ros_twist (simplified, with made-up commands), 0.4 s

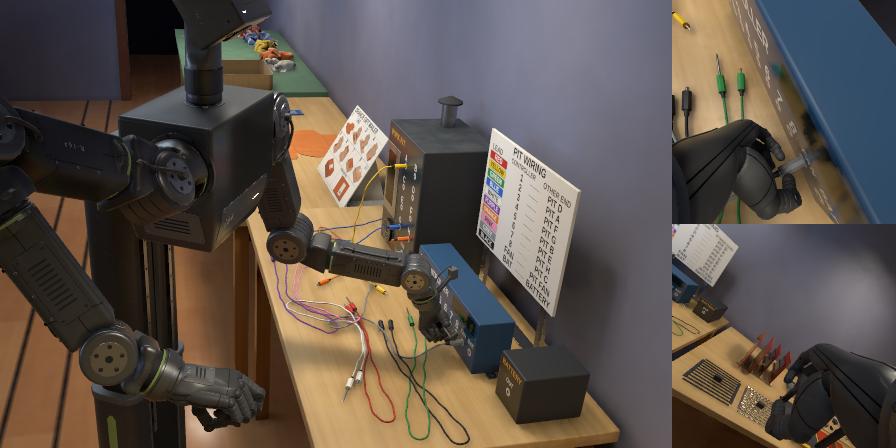R 295 -406 346, 33 16 -93, 86 36 36, 13, tips 14 22 91, 14 58 91, 6 37 62, -9 34 56, -18 33 50. L 502 352 48, 72 -29 -63, 32 -67 67, 10, tips 14 -24 90, 15 -55 92, 5 -36 62, -8 -34 53, -18 -34 48. Base. Camera 607 -1106 994, -24 87 -42, 95 29 5

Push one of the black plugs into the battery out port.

right_twist: {linear: {x: -0.120, y: -0.074, z: -0.067}, angular: {x: 0.46, y: -0.14, z: -0.57}}
right_gripper: {position: 0.013}
right_thumb: {thumb_x: 0.000, thumb_y: 0.000, thumb_z: 0.000}
right_index: {index_x: 0.000, index_y: 0.000, index_z: 0.000}
right_middle: {middle_x: 0.000, middle_y: 0.000, middle_z: 0.000}
right_ring: {ring_x: 0.000, ring_y: 0.000, ring_z: 0.000}
right_little: {little_x: 0.000, little_y: 0.000, little_z: 0.000}
left_twist: {linear: {x: -0.097, y: 0.016, z: 0.167}, angular: {x: 0.29, y: -0.05, z: -0.87}}
left_gripper: {position: 0.009}
left_thumb: {thumb_x: 0.000, thumb_y: 0.000, thumb_z: 0.000}
left_index: {index_x: 0.000, index_y: 0.000, index_z: 0.000}
left_middle: {middle_x: 0.000, middle_y: 0.000, middle_z: 0.000}
left_ring: {ring_x: 0.000, ring_y: 0.000, ring_z: 0.004}
left_little: {little_x: 0.002, little_y: 0.002, little_z: 0.003}
cmd_vel: {linear: {x: 0.000, y: 0.000}, angular: {z: 0.000}}
